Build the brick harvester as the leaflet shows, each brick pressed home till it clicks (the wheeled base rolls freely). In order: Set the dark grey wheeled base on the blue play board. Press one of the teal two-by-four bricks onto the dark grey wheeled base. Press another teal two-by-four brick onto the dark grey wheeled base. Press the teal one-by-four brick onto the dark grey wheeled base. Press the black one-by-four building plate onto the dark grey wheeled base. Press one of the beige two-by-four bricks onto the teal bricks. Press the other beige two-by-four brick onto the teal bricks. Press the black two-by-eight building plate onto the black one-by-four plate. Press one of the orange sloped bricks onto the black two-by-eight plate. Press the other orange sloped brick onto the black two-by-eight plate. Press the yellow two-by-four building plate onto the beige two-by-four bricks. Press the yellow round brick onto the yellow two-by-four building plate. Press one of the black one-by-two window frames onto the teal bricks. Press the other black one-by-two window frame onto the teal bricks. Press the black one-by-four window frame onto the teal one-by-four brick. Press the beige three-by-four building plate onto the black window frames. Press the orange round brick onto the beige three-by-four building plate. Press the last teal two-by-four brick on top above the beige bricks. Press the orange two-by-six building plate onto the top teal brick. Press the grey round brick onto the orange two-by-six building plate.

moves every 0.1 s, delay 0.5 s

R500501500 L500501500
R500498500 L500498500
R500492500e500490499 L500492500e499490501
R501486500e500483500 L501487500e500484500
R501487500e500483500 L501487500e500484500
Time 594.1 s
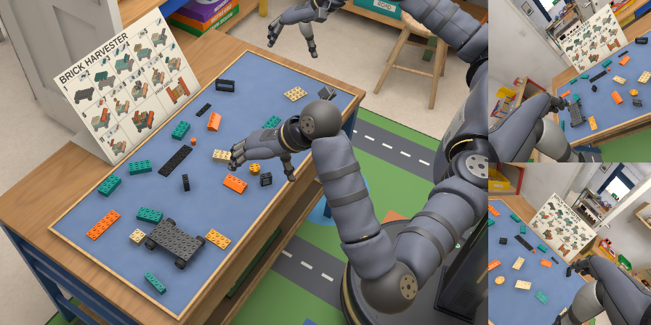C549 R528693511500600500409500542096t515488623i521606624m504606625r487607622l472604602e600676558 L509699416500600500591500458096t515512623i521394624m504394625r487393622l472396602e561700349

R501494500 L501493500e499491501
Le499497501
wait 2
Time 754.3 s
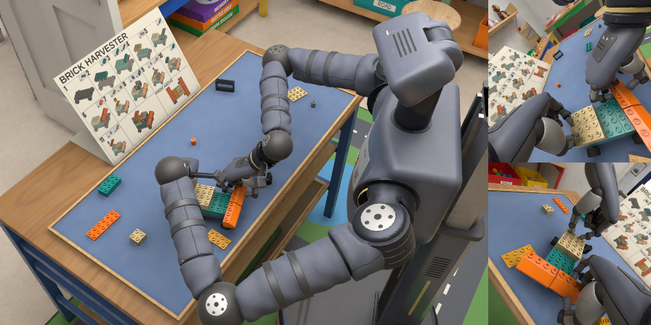C549 R494767448506600495404507526019t517523606i517570607m506545563r490543556l478542551e521717525 L464756445499600500493500400007t515469624i515437625m507456574r490459566l479461559e488723349

R499489500r500501504l500500502
R499497500m500500502
hold
Rr500500502l501500502
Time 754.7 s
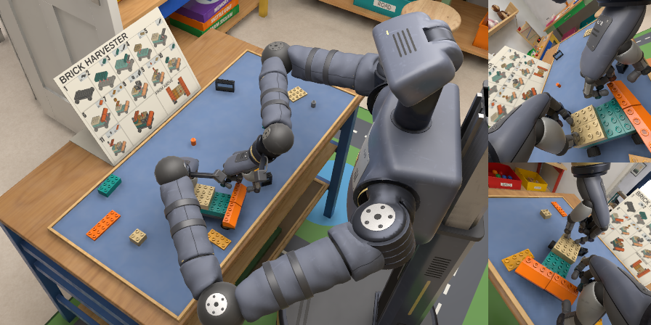C549 R494760448506600495404507526024t516519606i516574607m506543570r490540560l479539555e521714525 L464756445499600500493500400007t515469624i515437625m507456574r490459566l479461559e488722349

Rr500499501
Rt501499504i499503506 Lt500503501
Rt503492512i498513514
Rt501481517i498524516
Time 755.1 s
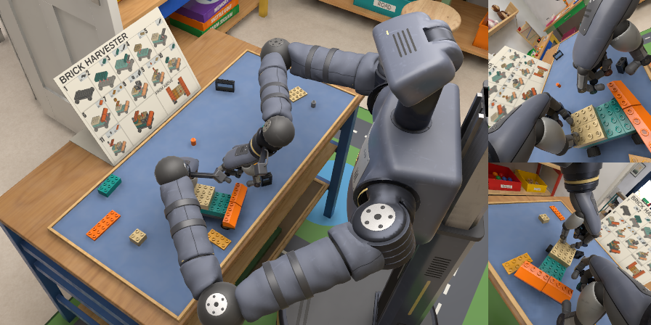C549 R494755448506600495404507526025t516519606i517574607m506543574r490541564l478539557e520711525 L464756445499600500493500400007t515469624i515437625m507456574r490459566l479461559e488723349

Rt499473513i500526509l500500501
Rt500478505i501516502
Rt498488500i501506499
Rt498495499
hold
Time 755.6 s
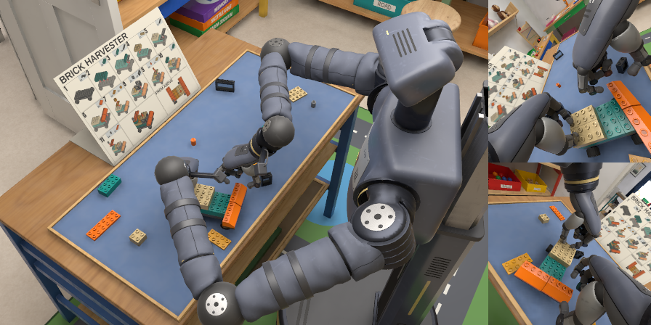C549 R494755448506600495404508526034t518514614i515584619m506543574r490540566l479539559e520711525 L464756445499600500493500400007t514469625i515437625m507456574r490459566l479461559e488722349

hold
hold
Lt501504500
R499502500500499500500t500504501i500491502
R499502500500495500500t500511501i500482502e501493503
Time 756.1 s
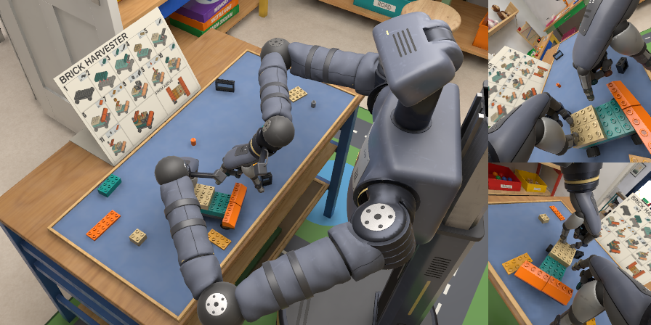C549 R494755448506600495404508526071t516488623i515605624m506543574r490540566l479539560e520711525 L464756445499600500493500400007t514469625i515437625m507456574r490459566l479461559e488722349

R499501499500491501500t500515501
R499501498499485502500t500513500i500488500
R499501497499479502500t499512500i500489500
R499502496499475502500t499513500i500490500 Li500500501
R498502495499473502500t500505500i500498500 Lt502503502
R498502495500472502500t501511499i501492499m500500498r500500498l500500499 L500507499
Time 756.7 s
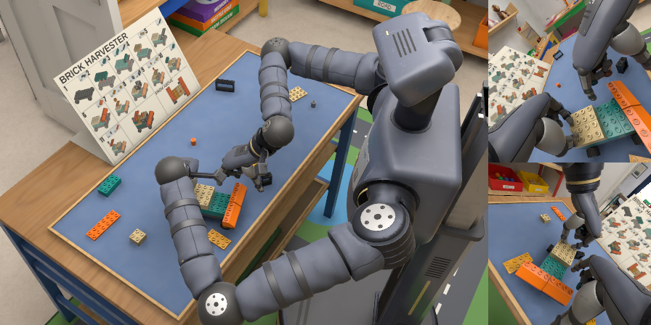C549 R494755448506600495403507522062t516492624i515596625m506543574r490540566l479539560e520710526 L464756445499600500493500400007t514469624i515437625m507456574r490459566l479461559e488723349

R498501495500472502500t500503500i500498500m500501500r500500501l501500500e510492514
R498501495499471501500t500503500r500500501 Lt502503501
R498501496499471501500t500503500i500496500m500500501r500500501 L500507499
R498502496500471502500t500501500i500501500
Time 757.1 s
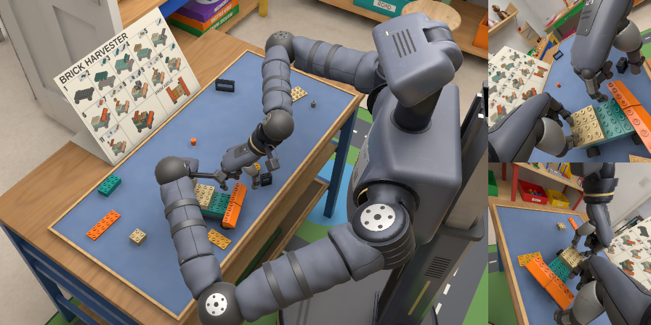C549 R494755447505600496400504493037t515509624i515580626m506543574r490540566l479539560e524710532 L464756445499600500493500400008t514470624i515437625m507456574r490459566l479461559e488723349

R498502496500472502500i500501500
R498501496500472501500
R498501495500472501500 Lt501503500
R498501495500475502500
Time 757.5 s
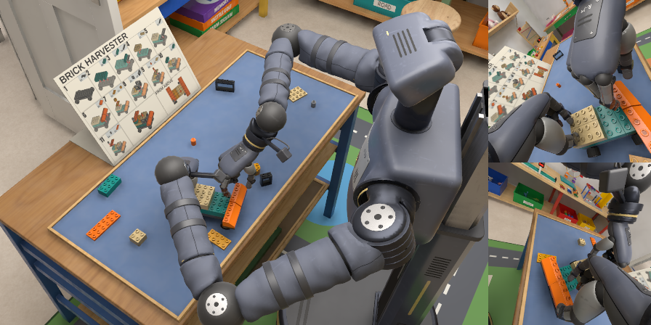C549 R493755445504600498413502451029t515516624i515576626m506544574r490540566l479539559e528708538 L464756445499600500493500400007t515469625i515437626m507456574r490459566l479461559e488723349

R498502497500479501500
R499502498501484501500
R499501498500489501500e497497497 Li500500499
R500501499500494500500 Lt501502501
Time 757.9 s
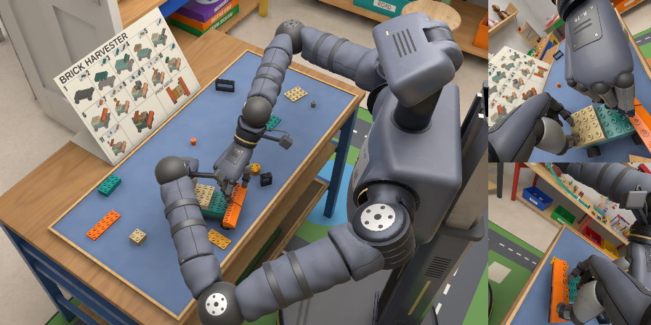C549 R493755443502600499442500419028t515517624i515576626m506544574r490540566l479539560e530707540 L464756445499600500493500400007t515469625i515437626m507456574r490459566l479461559e487723349

hold
hold
hold
hold
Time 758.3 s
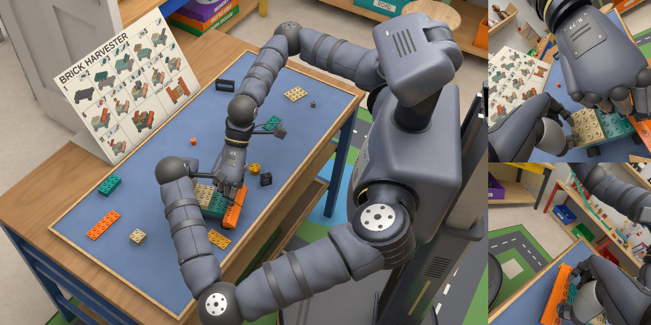C549 R492755441500600500470500405028t515517624i515577626m506544574r490540566l479539560e528707538 L464756445499600500493500400008t515470624i515437626m507456574r490459566l479461559e488723349

R498504499494501502500
R497507498488501503500
R498509499491500502500
R499509499
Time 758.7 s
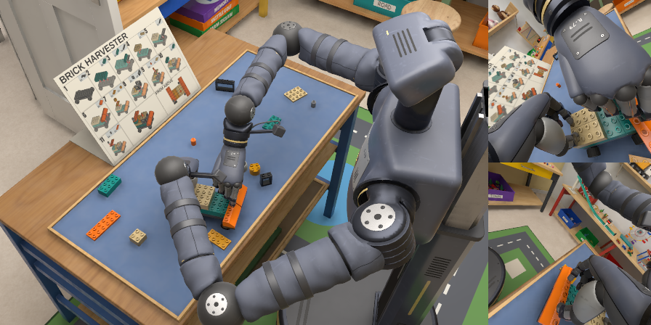C549 R492755441500600500475500403028t515517624i515577626m506544574r490540566l479539560e528706537 L464756445499600500493500400007t515469624i516437625m507456574r490459566l479461559e488723349

R499509499
R500511500
R500514501t500499501 Lt501502501
R500517500
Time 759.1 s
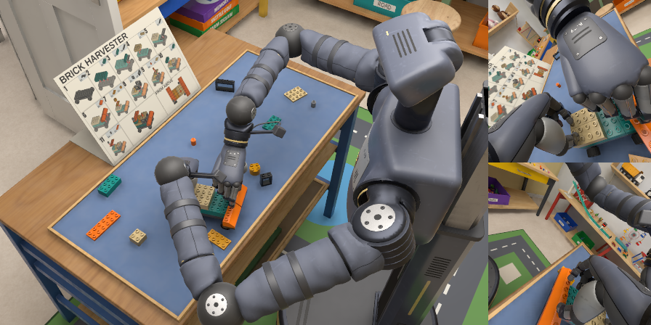C549 R492756440498600491475491404028t515517624i515577626m506544574r490540566l479539560e531710540 L464756445499600500493500400007t515469624i516437625m507456574r490459566l479461559e488723349

R499519500t500498501 L499508499
R499519500
R500520501t500497501 L499507499t503502500
R499519501
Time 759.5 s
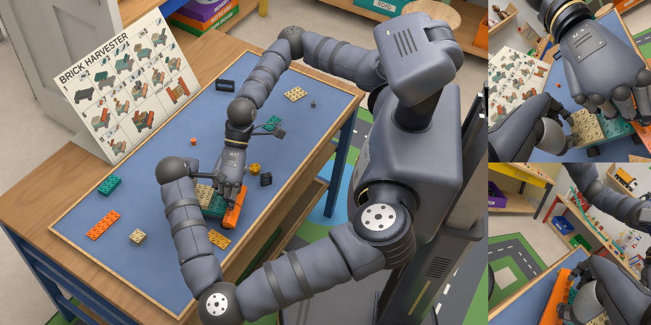C549 R491757440496599489475488404027t515518624i515577626m506544574r490540566l479539560e531712540 L464756445499600500493500400007t514469624i516437625m507456574r490459566l479461559e488723349

R499515501
R499510501t499496502 L498507500t504502501
R500506501
R500502501t499495501 L499507499t504502501
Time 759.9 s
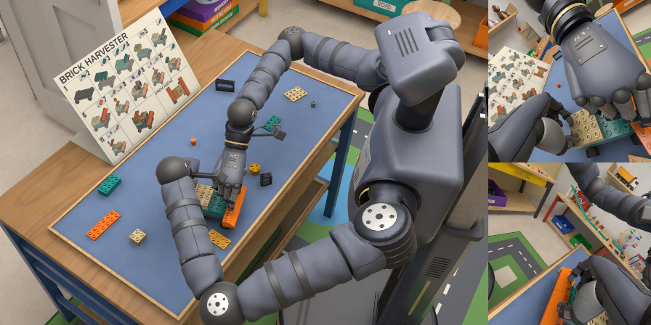C549 R491758440496599489475489404027t515518624i515577626m506543574r490540566l479539560e531712540 L464756445498600500493500400007t513469624i516437625m507456574r490459566l479461559e488723349

hold
R499503500t500495500
Rt500495500
L500506499
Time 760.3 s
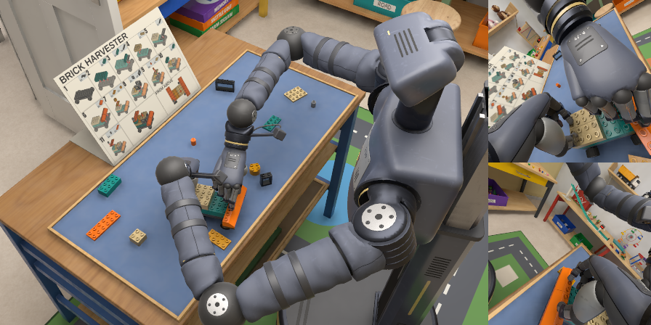C549 R491758440497599490475490404026t515519624i515577626m506543574r490540566l479539560e531712540 L464756445499600500493500400007t513469624i516437625m507456574r490459566l479461559e488723349

hold
L500507500
R500503501
Rt499497500i499499500
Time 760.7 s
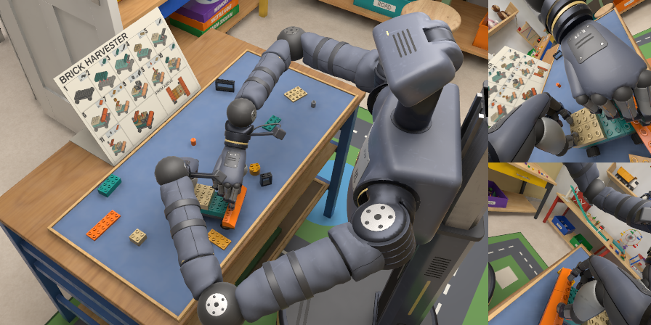C549 R492758440497599489475488404028t515517625i515577626m506543574r490540566l479539560e531712540 L464756445499600500493500400007t515469624i516437625m507456574r490459566l479461559e488723349

R499501501
R499499501i500499500
R499493501t499498499
R500488501
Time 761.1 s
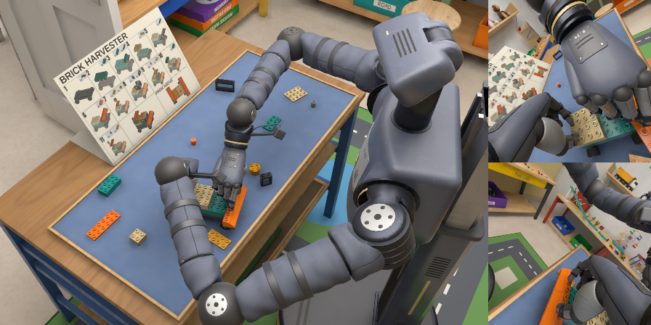C549 R491758439497599488475488404028t515517625i515577626m506543574r490540566l479539560e531713540 L464756445499600500493500400007t515469624i516437625m507456574r490459566l479461559e488723349

R500486500t500502500
R499487499t501503500e498489500 Lt501502501
R499492499e498489500 L500507499
R500498500e499494500
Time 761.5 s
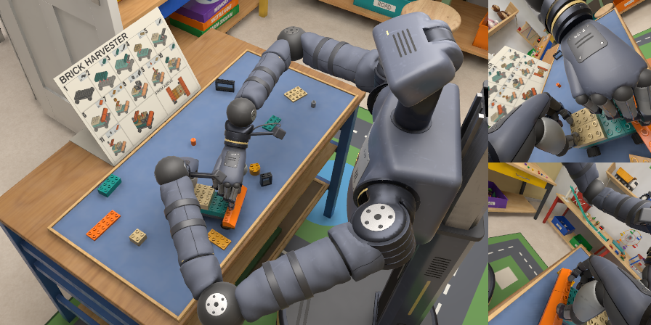C549 R492757440497599488475488404029t515516625i515576626m506543574r490540566l479539560e531712540 L464756445499600500493500400007t515469624i516437625m507456574r490459566l479461559e488723349

hold
hold
L500506499
hold
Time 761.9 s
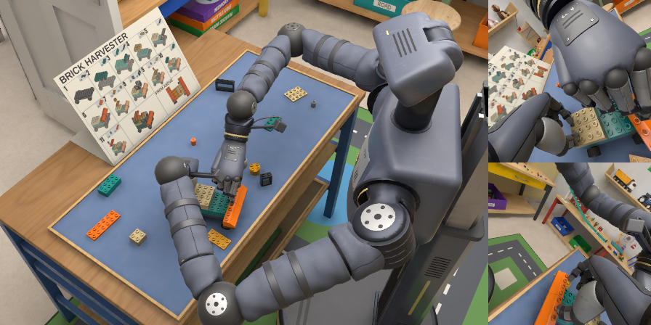C549 R491751440497599488475488404028t515516624i515576626m506543574r490540566l479539560e531709540 L464756445499600500493500400008t516469624i516437625m507456574r490459566l479461559e488722349

L500507499t500502501
hold
Ri500501500
Rt500495501i501507501m499500508
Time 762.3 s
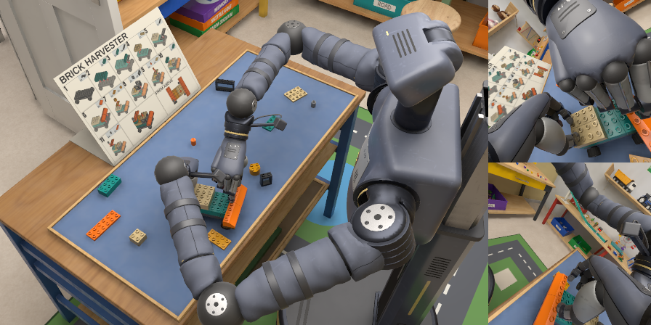C549 R492750440497599488475488404027t515517624i515576626m506543574r490540566l479539560e531708541 L464756445499600500493500400007t516469625i516437625m507456574r490459566l479461559e487723349

Rt500485502i504514502m498506527 Lt501503500
Rt500477500i506524500m499532546
Rt501480499i506522498m498554541
Rt500484497i505515497m500549523
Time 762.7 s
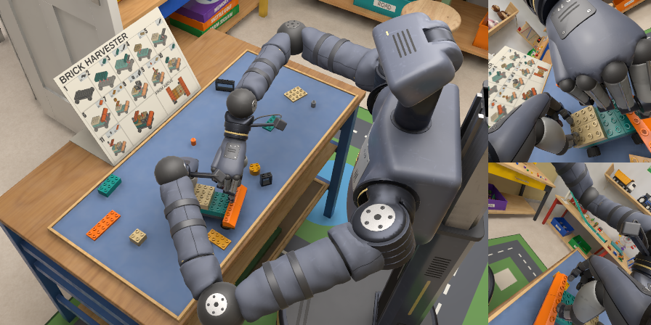C549 R492750440497599488475488404027t515517624i515576626m506543574r490540566l479539560e531708541 L464756445499600500493500400007t515469625i516437625m507456574r490459566l479461559e488723349

Rm503529505
Rm502516499
Lt501503501
R500502502500497500500t500506501i500493501m501492500
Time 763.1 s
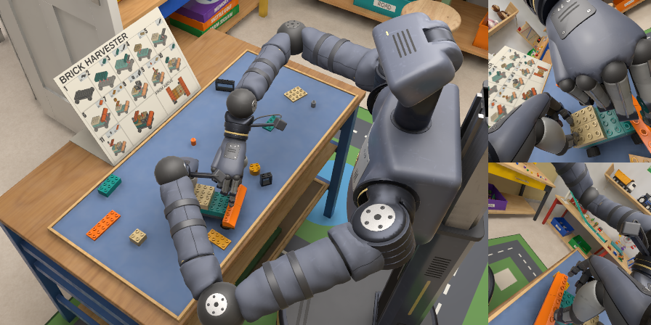C549 R492750440497599488475488404052t515504626i519591627m504550603r490540566l479539560e531708541 L464756445499600500493500400007t515469624i516437625m507456574r490459566l479461559e488723349

R501502507501491501500t500511501i500488501
R503503513502482502500t500514501i500489500m500488500
R506504519502471502500t500513500m500488500
R508505524503464502500t500512500i501493499m500488500 L500506499
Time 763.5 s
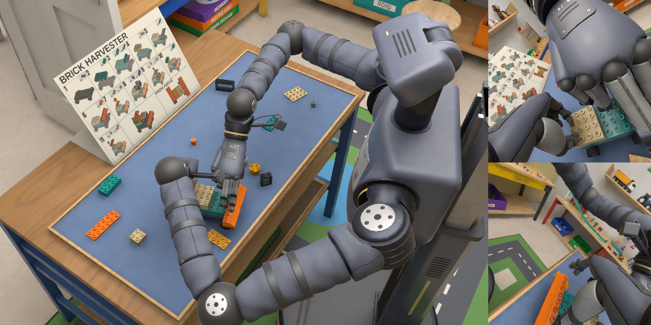C549 R492750440497599488475488404096t515488623i523605625m506600626r490540566l479539560e531708541 L464756445499600500493500400007t515469624i516437625m507456574r490459566l479461559e488723349

R509505527503460503500t500512500i500489500m500489500
R509505528503457503500t500506500i500488500m500495500e492501491
R510506528504456502500t500504500i500495500m500497500e489495489
R510505528504456502500t500499500i501500500e488494488
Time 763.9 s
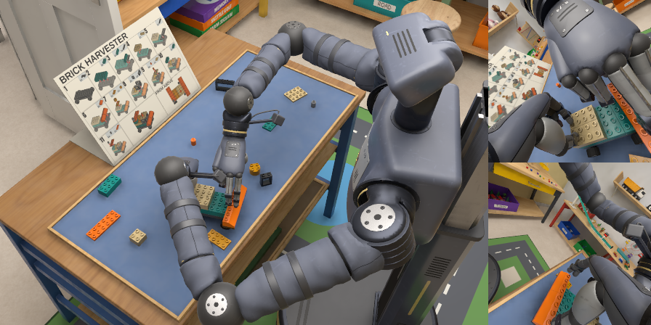C549 R493750443497599490490489401079t515498624i523593626m506593626r490540566l479539560e532709541 L464756445499600500493500400007t515469624i516437625m507456574r490459566l479461559e488723349

R509505528504456501500t500507500i500498500m500495499r500500499l500500499e489496488
R509506529504456501500t500499500i500499500m500499500r500499500l499500500e490494489
R509506529504456501500t500508499i499495499m500496499r500500499l500500499e491484492
R509507528504458500500t500499500i500499500m500502500r500500501l500500501e492470495
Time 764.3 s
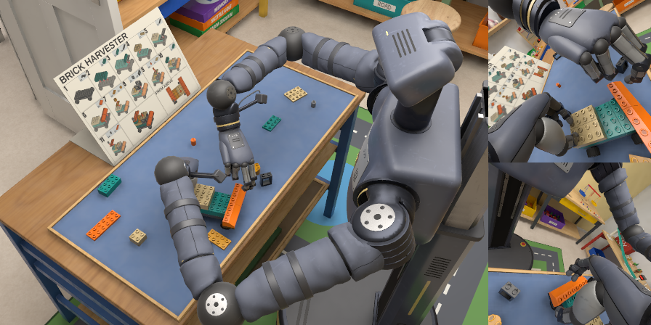C549 R497752454498600492547494412054t515512624i523582625m506580626r490540566l479539560e531712539 L464756445499600500493500400007t515469624i516437625m507456574r490459566l479461559e488723349

R508512525504462500500e493465495
R506516520503471500500e495473495
R503519511502485499500t500499500e497485496 Le501498498
R501519503e497497496
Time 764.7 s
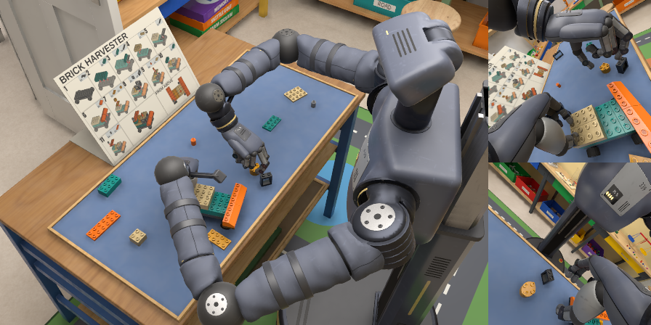C549 R501754467499600495592499460048t515515624i524580625m506577625r490540566l479539559e527711535 L464756445499600500493500400007t515469624i516437625m507456574r490459566l479461559e488723349

R499511500 L500507499
Lt501504501
hold
hold
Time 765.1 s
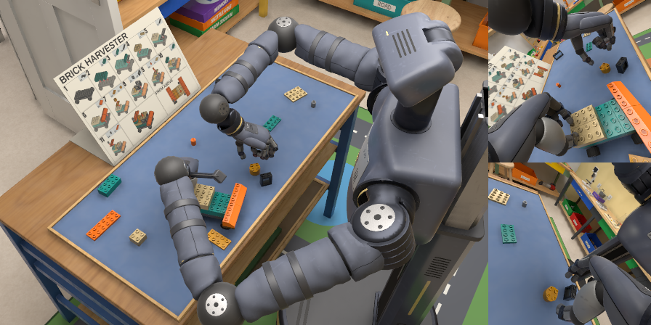C549 R505758478500600499599500515048t515515624i524579625m506578625r490540566l479539560e524699533 L464756445499600500493500400007t515469624i516437625m507456574r490459566l479461559e488722349

L500506499
hold
Lt501507501i500497500
Lt501508501
